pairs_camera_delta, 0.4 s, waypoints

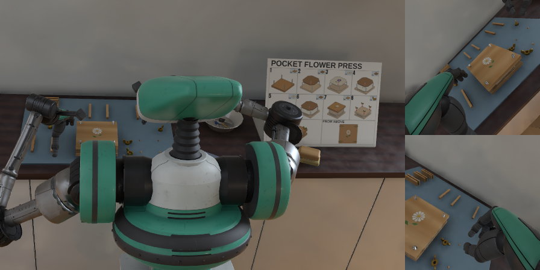R -187 -57 1817, -36 74 57, -22 -66 72, 5, tips 15 32 125, 16 59 125, 6 44 74, -10 40 66, -21 39 59. L -420 15 1715, -9 79 61, -10 60 -79, 96, tips 15 30 112, 21 -124 112, 4 -124 114, -13 -125 110, -29 -119 90. Base. Camera 1184, 12 -79 -60

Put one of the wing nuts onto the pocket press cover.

R: position x=-32 y=+48 z=+29 rotation rx=-0.5 ry=+3.7 rz=+7.4 grip=-2 thumb thumb_x=+0 thumb_y=+2 thumb_z=-1 index index_x=+0 index_y=+1 index_z=+0 middle middle_x=+0 middle_y=+0 middle_z=+0 ring ring_x=+0 ring_y=+0 ring_z=+0 little little_x=+0 little_y=+0 little_z=+0 | L: position x=+0 y=+0 z=+0 thumb thumb_x=+0 thumb_y=+0 thumb_z=+0 index index_x=+0 index_y=-1 index_z=+0 middle middle_x=+0 middle_y=+0 middle_z=+0 little little_x=+0 little_y=-2 little_z=-1 | base forward=+0 left=+0 turn_left=+0.0
